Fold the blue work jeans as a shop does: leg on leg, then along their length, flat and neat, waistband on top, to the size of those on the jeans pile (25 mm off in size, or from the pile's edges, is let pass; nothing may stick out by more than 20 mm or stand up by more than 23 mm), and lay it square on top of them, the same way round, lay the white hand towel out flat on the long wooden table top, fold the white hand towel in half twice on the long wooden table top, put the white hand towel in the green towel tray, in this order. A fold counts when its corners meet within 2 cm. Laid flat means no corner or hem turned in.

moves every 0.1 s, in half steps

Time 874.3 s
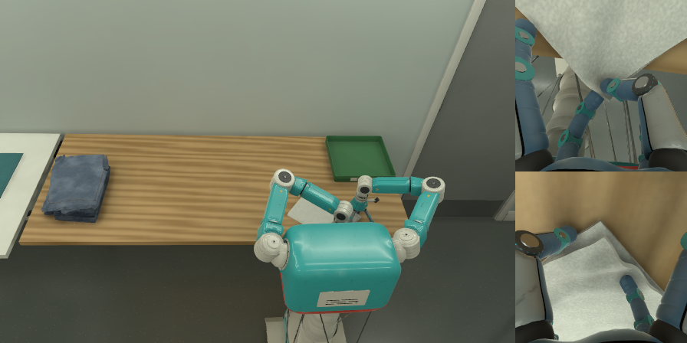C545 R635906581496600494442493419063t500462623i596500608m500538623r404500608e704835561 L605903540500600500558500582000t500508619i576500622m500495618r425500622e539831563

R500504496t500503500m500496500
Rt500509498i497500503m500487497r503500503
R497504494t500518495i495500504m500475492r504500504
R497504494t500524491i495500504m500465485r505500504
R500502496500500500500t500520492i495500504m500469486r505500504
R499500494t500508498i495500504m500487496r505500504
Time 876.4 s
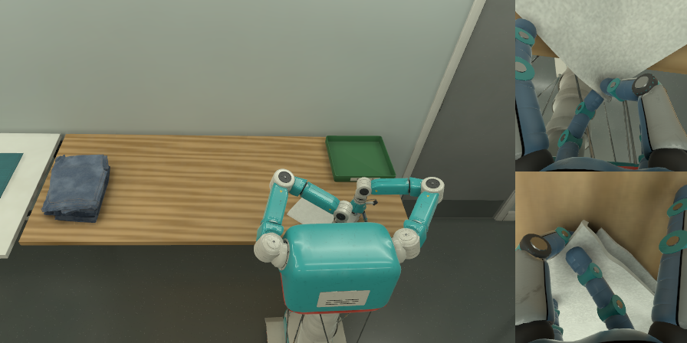C545 R632906577493599492442489419000t500470622i582500619m500472604r416500618e704836562 L605903540500600500558500582000t500508619i576500622m500495618r425500622e539831563

R500498500500500500500t500529485m500490488r504500502
R502500500i503500498
R504502502498500500500
R504500500r504500502
R502494498r504500502
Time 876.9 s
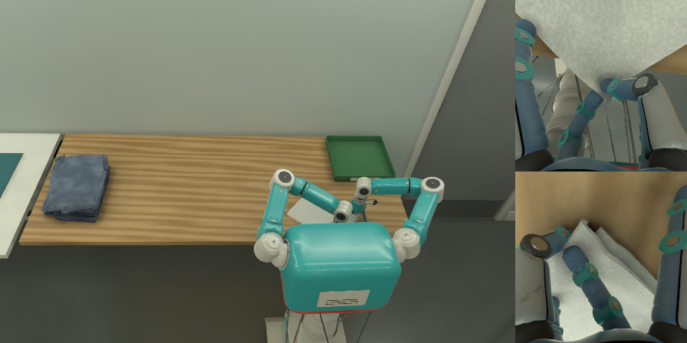C545 R632906577493599491442489419000t500469622i582500619m500469603r419500619e704836562 L605903540500600500558500582000t500508619i576500622m500495618r425500622e539831563

R502488496500500498500r505500502
R500482496502500498500
R500478496504500498500r504500502
R500480498504500496500
R500482500504500496500i502500499
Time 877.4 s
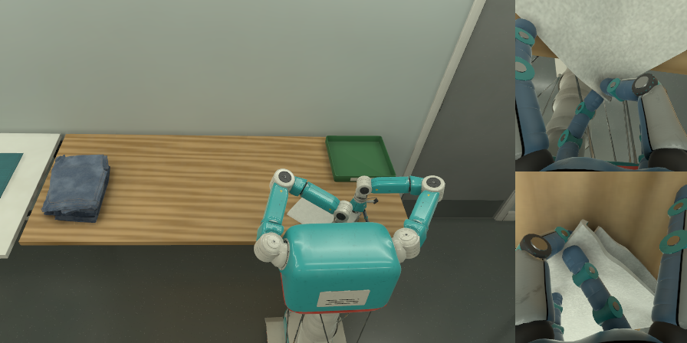C545 R632902576495600493442492419000t500469622i583500619m500469603r424500622e703834562 L605903540500600500558500581000t500508619i576500622m500495618r425500622e539831563

R500486498504500498500
R500488498504502498500
hold
R500494500
hold
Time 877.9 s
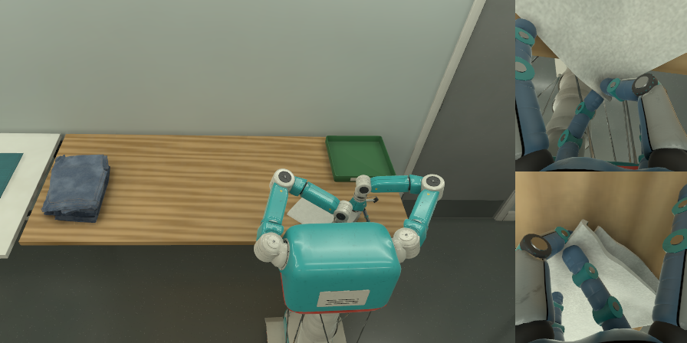C545 R632900576497600495441494419000t500469622i584500618m500469603r425500622e703832562 L605903540500600500558500582000t500508619i576500622m500495618r425500622e539831563

hold
hold
R498494500 L498494498
R496492502502500500500 L498490500500502500500
R494486505504502498500 L494484503
R492482505506504497500 L492480505502504500500
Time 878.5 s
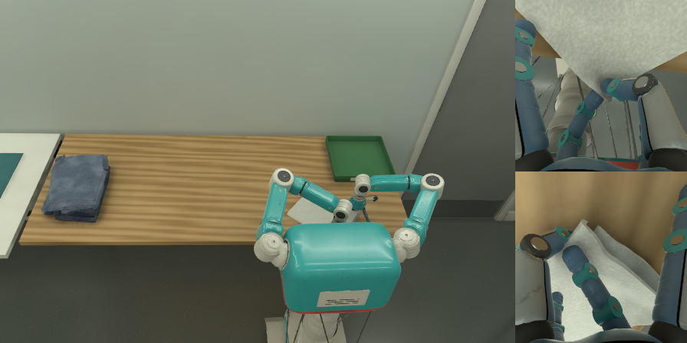C545 R631898577498600497440496420000t500469622i584500618m500469603r425500622e702831562 L604901541500600500559500581000t500508619i576500622m500495618r425500622e538830563

R489476509506506497500 L491474507
R487474511506506495500 L489472509500506500500
R485474512 L487470511
R485474514 L487472511500504500500
R487474513 L485472514500504502500
